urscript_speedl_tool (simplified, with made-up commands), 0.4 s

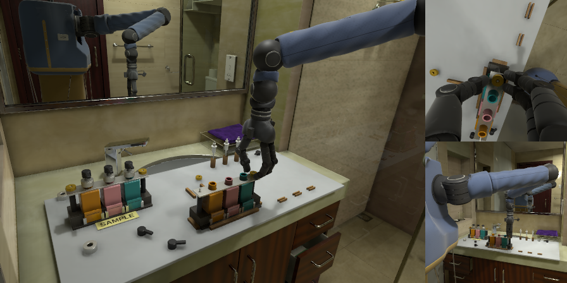R 159 408 804, 0 100 0, 70 0 -71, 28, tips 0 -26 176, 15 25 178, -15 25 178. Base. Camera 1348, 2 37 93, 100 -6 0

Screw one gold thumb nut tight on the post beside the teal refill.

speedl(in_tool([-0.005, 0.002, -0.039, 0.00, -0.01, -1.38]), a=5)
rq_move(234)
set_thumb([0.000, 0.028, -0.008])
set_index([0.000, -0.022, -0.006])
set_middle([0.000, -0.026, -0.007])
set_base([0.000, 0.000, 0.000])
